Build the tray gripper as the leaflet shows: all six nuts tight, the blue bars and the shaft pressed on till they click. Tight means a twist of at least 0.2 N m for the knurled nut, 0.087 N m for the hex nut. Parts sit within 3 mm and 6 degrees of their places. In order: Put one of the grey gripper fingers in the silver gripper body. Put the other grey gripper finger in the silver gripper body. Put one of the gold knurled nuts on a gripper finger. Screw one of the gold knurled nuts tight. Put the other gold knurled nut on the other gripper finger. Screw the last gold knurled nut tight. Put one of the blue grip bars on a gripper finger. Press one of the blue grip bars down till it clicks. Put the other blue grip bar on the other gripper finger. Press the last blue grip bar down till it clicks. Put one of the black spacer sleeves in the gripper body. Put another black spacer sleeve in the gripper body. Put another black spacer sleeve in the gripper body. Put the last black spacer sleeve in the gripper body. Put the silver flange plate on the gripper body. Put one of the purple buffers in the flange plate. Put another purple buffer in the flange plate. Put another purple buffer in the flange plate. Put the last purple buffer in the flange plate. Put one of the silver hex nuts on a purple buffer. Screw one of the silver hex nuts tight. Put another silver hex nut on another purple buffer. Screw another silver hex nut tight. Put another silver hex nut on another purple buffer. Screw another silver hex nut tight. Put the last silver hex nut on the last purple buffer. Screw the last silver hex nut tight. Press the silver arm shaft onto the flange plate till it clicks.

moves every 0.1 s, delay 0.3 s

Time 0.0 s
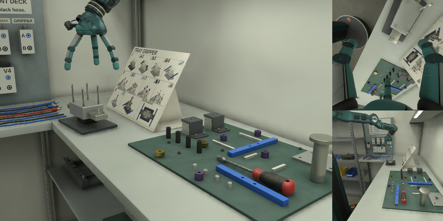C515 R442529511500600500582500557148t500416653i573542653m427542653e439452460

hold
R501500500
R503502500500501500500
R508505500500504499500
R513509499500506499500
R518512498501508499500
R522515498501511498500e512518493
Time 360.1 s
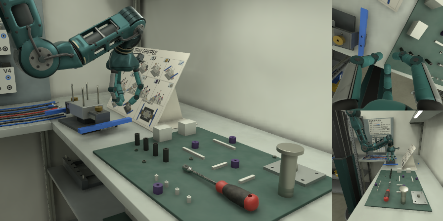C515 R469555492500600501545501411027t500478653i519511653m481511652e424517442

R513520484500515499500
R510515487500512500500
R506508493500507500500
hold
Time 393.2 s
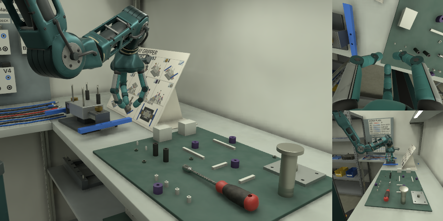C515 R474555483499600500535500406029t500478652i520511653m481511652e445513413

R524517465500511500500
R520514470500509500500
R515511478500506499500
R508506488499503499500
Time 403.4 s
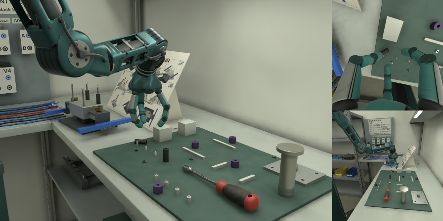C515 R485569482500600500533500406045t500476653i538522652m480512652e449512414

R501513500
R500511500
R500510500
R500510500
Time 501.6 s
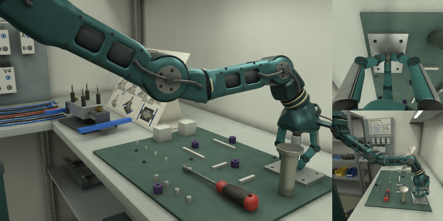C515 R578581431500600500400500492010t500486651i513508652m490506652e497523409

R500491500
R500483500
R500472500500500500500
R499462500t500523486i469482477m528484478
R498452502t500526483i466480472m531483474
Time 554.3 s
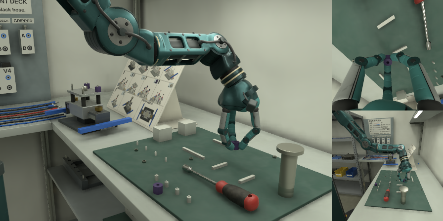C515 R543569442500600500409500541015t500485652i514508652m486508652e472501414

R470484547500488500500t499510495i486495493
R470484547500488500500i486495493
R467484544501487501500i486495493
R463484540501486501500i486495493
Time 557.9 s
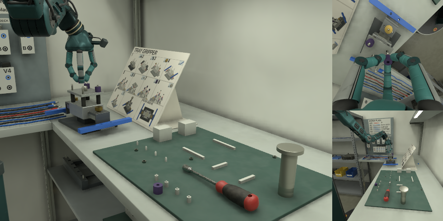C515 R429543525500600500425500434015t500486652i514508652m486508653e422494448

Rt499508496i487497494
Rt499508496i487498494
Rt499508496i487498494
Rt499508496i487498494m516490490
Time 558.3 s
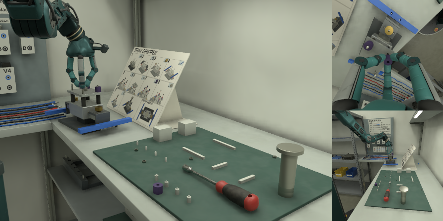C515 R429547525500600500425500434015t500486652i514508652m486508653e422494448

Rt499508496i487498494
R500505500t499508496i487498494
R500512500t499508496i487498494
R500514500t499508496i487498494
R500512500t499508496i487498494
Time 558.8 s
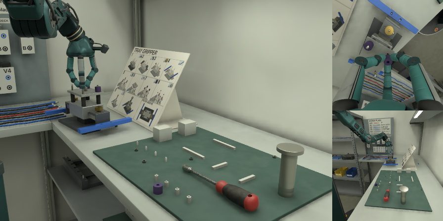C515 R429547525500600500425500434015t500486652i514508652m486508652e422494448

R500506500t499508496i487498494
Rt499508496i487498494
Rt499508497i487498495
Rt499508497i487498495
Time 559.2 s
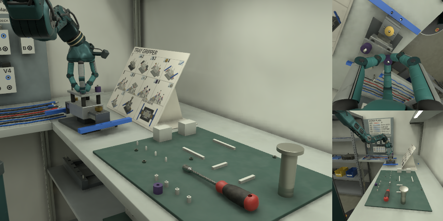C515 R429552525500600500425500434015t500486652i514508652m486508652e422494448

Rt499507497i490498496m514492492
Rt500503498i495499498m506496497
Rt500500499i500500499m499500500
Rt500499500i501501500
Rt500498500i502501500m499501500
Rt500497500i502501500m499501500
Rt500495500i504502500m496502500
Rt500492500i506503500m494504500
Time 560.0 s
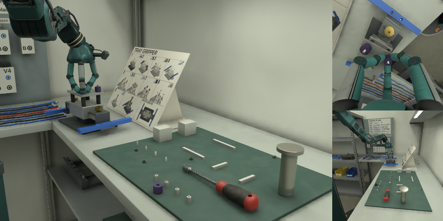C515 R429552525500600500425500434018t500484652i515509652m484509653e422494447

hold
Rm497502500
hold
hold
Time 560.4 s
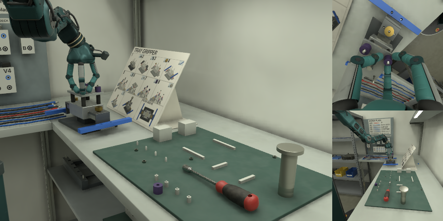C515 R429552525500600500425500434029t500478652i519511652m480512653e422494447

R500490500
R501479499
R506469495500502499500
R515468488500504499500
R528479478500507500500
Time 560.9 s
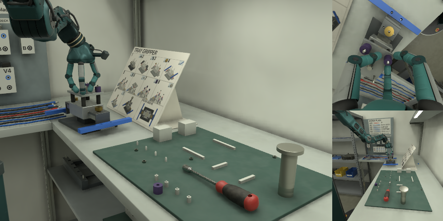C515 R429551525500600500425500434034t500475652i521512652m478513653e422494447

R539494469500510501500
R545503464499512500500
R546504464499512500500
R546504465499512500500
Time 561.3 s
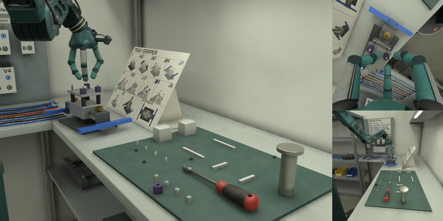C515 R435539520501600501421501438034t500475652i521512652m478513653e424497445

R545504465499512500500
R545505465499512500500
R545506466500512500500
R546508467500513499500
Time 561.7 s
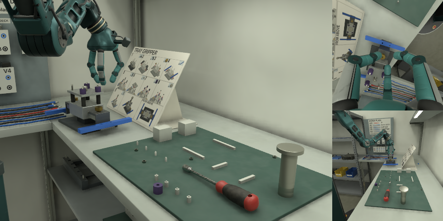C515 R454540505500600501412500452034t500475652i521512652m478513653e432505435

R547510468499513499500
R547514469499513500500
R546516471500514500500
R546518472500514499500
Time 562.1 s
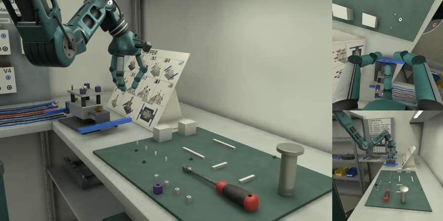C515 R472543491500600501405500469034t500475652i521512652m478513653e438509426

R547518472500514499500
R545519471500514500500
R542518469500514500500
R533517464500514499500
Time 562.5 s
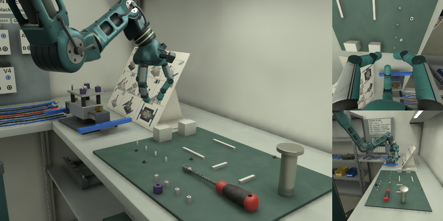C515 R492549479500600501401500488034t500475652i521512652m478513653e445511420

R522517458499514499500
R507514455499513499500
R496511455500511499500
R489509455500510500500
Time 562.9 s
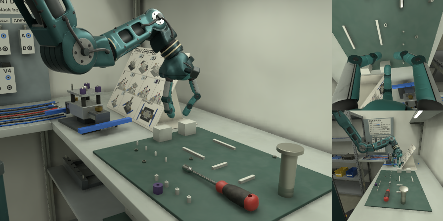C515 R509557465499600501400499508034t500475652i521512652m478513653e450511416

R486508456500510500500
R485508457499510500500
R484509457499509500500
R484508457500509500500
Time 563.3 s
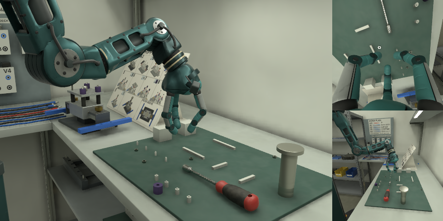C515 R509562446500600501403500525034t500475652i521512652m478513653e445516405

R484508456500509500500
R484508456499509500500
R485508458499509500500
R488506466500508500500
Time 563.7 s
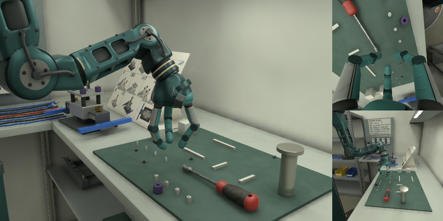C515 R502565429500600501408500538034t500475652i521512652m478513653e435519393

R491505475500506500500
R495503486
hold
hold
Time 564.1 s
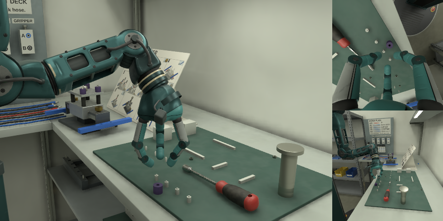C515 R496568412500600501413500549034t500475652i521512652m478513653e425519385

hold
R500502500499505500500
R501505500499510500500
R501506500500514500500
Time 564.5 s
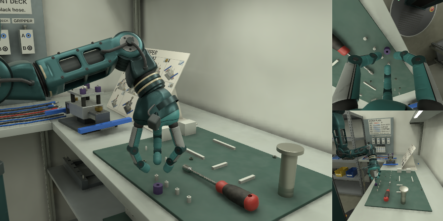C515 R495569408500600501414500552034t500475652i521512652m478513653e422519384

R501508500500515501500
R501512500500514501500
R501517501500511500500
R500521500499506500500
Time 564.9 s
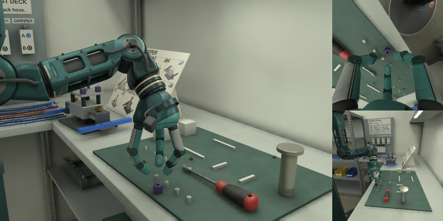C515 R495571408501600500421500562034t500475652i521512652m478513653e424519385

R500521500
R500517500
R500511500
R500506500
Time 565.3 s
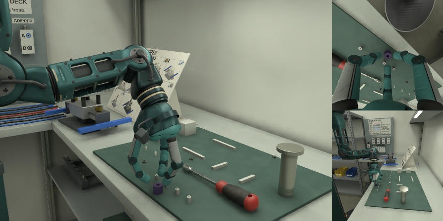C515 R495577408500600500432500573034t500475652i521512652m478513653e427520386

R501503500
hold
Rm498501501
Rt500502500i498499500m501500500
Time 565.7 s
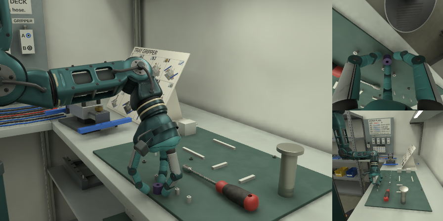C515 R495582408500600500432500573033t500475652i521512652m479512652e427520387

Rt500504500i496498500m503498500
hold
Rt500504500i501500500m503498500
Rt500504500m504498500
Rt500504500
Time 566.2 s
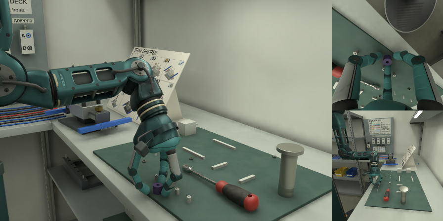C515 R495583408500600500432500573031t500477652i521512652m480512652e427520387

Rt500504501m503498501
Rt500504501m503498501
Rt500504500m504498500
Rt500506500m505497500
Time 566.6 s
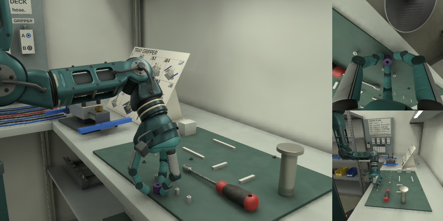C515 R495583408500600500432500573025t500482652i522513653m484509652e427520387

Rt500506500m505497500
Rt500505500
Rt500501499i499499499m501499499
Rt500504497i493496497m506497496
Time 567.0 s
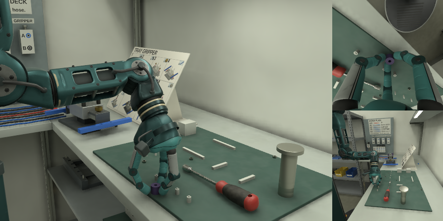C515 R495582408500600500432500573019t500487653i522513652m488507652e427520387

Rt500508495i487493494m511494493
Rt500510495i485491494m514492492
Rt500507497i489494496m510495495
Rt500502499i497498499m503498499
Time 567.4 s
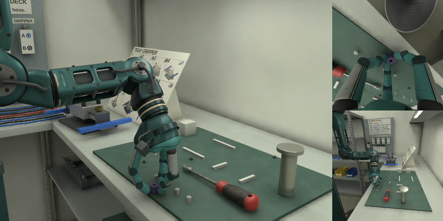C515 R495583408500600500432500573015t500490652i522513652m490506652e427520387

Rt500499500i501501500m499501500
Rt500498500i502501500m498501500
Rt500497500i502501500m497501500
Rt500497500i502501500m497502500
Rt500492500i505503500m493504500
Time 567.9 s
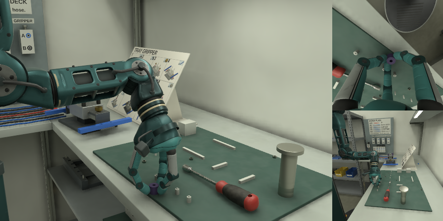C515 R495583408500600500432500573015t500490652i522513652m490506652e427520387

Rt500485500i507504500m489506500
Rt500484500i505503500
Rt500486500i501501500m492504501
Rt500495500i498499500m493504502
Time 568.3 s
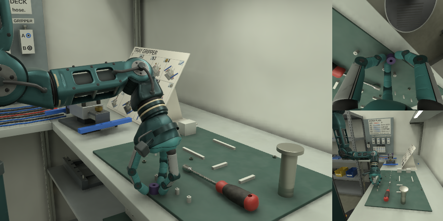C515 R495583408500600500432500573025t500484652i526515652m486508652e427520387

Rt500502500i496498500m496502501
Rt500503500i496498500m498501501
Rt500503501i496498501
Rt500503501i496498500
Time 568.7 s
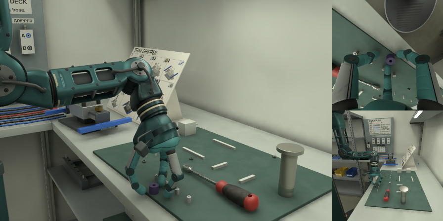C515 R495583408500600500432500573042t500470652i528516652m479512652e427520387

R501498500t500506498i491495497m508495497
R501487501t500517493i479488489m520488490
R501475501t500499500i500500501m498501501
R500468500t500495502i505503503
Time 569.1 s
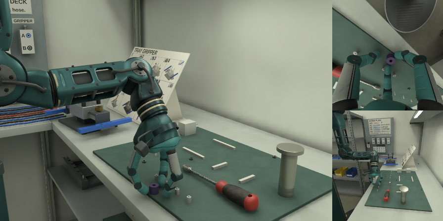C515 R495582408500600500432500573035t500474653i523514653m479512652e427520387

R499469499t500491504
R499480499
hold
hold
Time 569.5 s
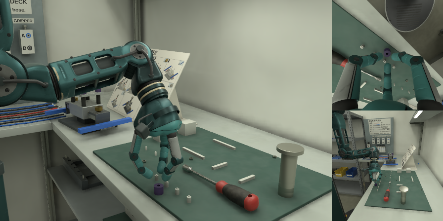C515 R495572408500600500432500573028t500476652i519511652m482511652e427520387

hold
R500496501
R500493500
R500494500
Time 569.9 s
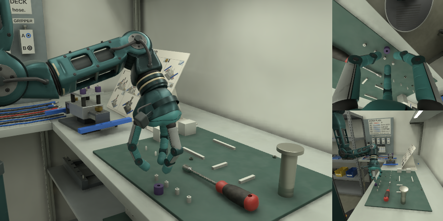C515 R495569408500600500432500573034t500475652i521512652m478513653e427520387

hold
hold
hold
B500500502
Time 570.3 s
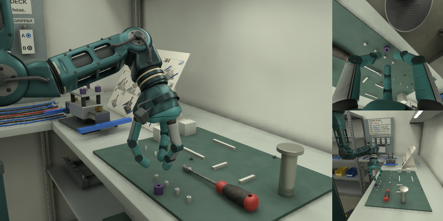C515 R495567408500600500432500573034t500475652i521512652m478513653e428520387

B500500510
B500500522
R499500501 B500500535
B500500546
B500500556
B500500564
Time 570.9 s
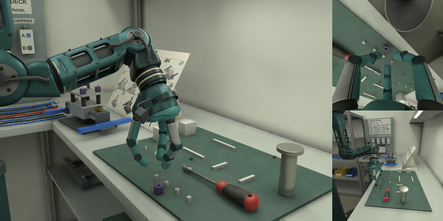C515 R494567410500600500430500571034t500475652i521512652m478513653e427520387

B500500571
B500500576
B500500580
B500500582
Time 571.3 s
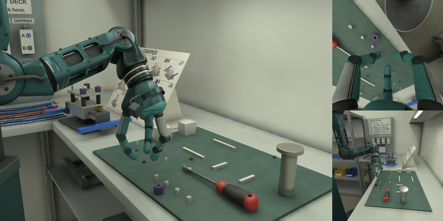C515 R486567421500600500420500560034t500475652i521512652m478513653e424520387

B500500582
B500500581
B500500577
B500500572
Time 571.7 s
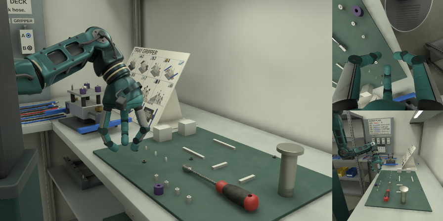C515 R473567434500600500408500540034t500475652i521512652m478513653e419520387

B500500564
B500500555
B500500545
B500500535
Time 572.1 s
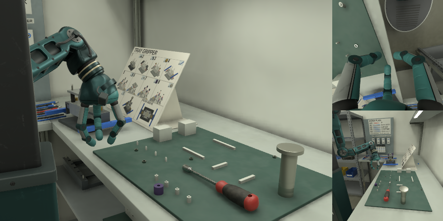C515 R457567443500600500402500519034t500475652i521512652m478513653e415520386

B500500523
B500500511
R501500500 B506500502
B520500499
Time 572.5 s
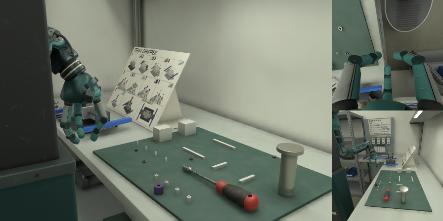C515 R446567447500600500400500505034t500475652i521512652m478513653e412520385

B536500499
R497501504500500500500 B548500499
B555500499
B558500499
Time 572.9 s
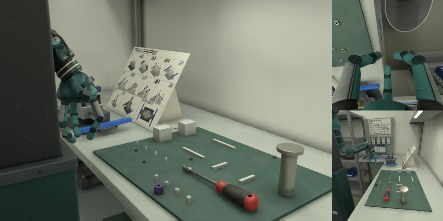C515 R444567449500600500400500503034t500475652i521512652m478513653e410520387

B554500500
B544500500
B529500500
hold
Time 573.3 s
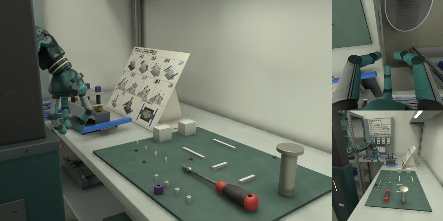C515 R431567469500600500400500503034t500475652i521512652m478513653e399520405

hold
hold
hold
hold
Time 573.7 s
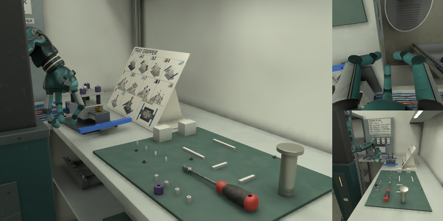C515 R424567480500600500400500503034t500475652i521512652m478513653e392520417

hold
hold
hold
hold
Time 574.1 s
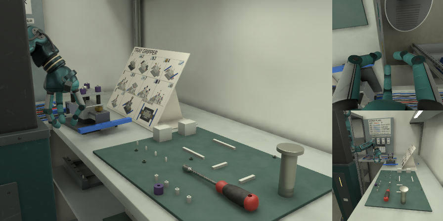C515 R425567479500600500400500503034t500475652i521512652m478513653e392520416

R502490499
R506482501500502500500
R521481505500507500500
R537486507500513500500
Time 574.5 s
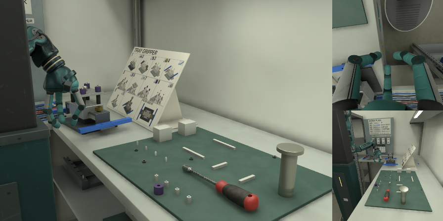C515 R425567479500600500400500503034t500475652i521512652m478513653e392520416

R549492508500516500500
R555497509499517500500
R556499509499518500500
R555500509500519499500
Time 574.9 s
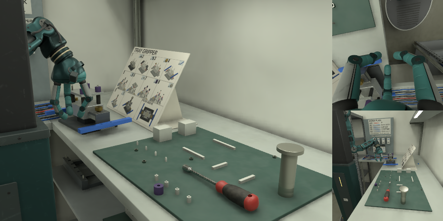C515 R433560481500600501401500513034t500475652i521512652m478513653e394519422

R554500506500519499500
R553501503500518499500
R550502496500518499500
R545504488500519499500
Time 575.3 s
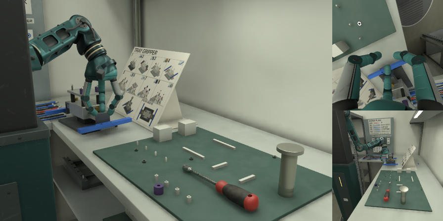C515 R456559484499600500407499538034t500475652i521512652m478513653e405516436

R541505478500519499500
R537506471500519499500
R533508466500519499500
R531508463500519499500
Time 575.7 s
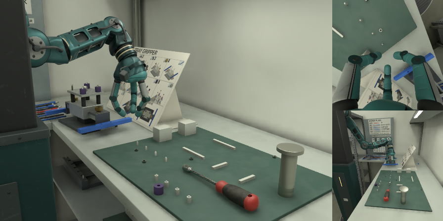C515 R476561482499600500421499561034t500475652i521512652m478513653e418510445

R530508461500519500500
R528508460499519500500
R523507459499519500500
R517506457499518499500
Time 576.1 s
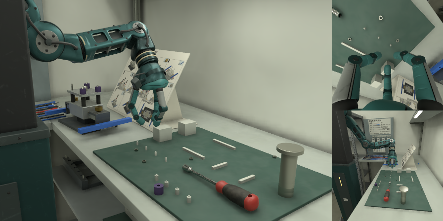C515 R491564469500600501440499580034t500475652i521512652m478513653e428507443

R510505455500518499500
R503504454500519500500
R497502454500519500500
R494501455499517500500
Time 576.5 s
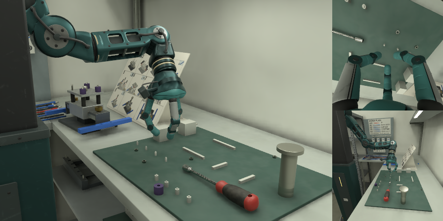C515 R501567452500600500464500593034t500475652i521512652m478513653e436504438

R492502456499517500500
R492502456499517500500
R492501456500517500500
R492501457500516500500
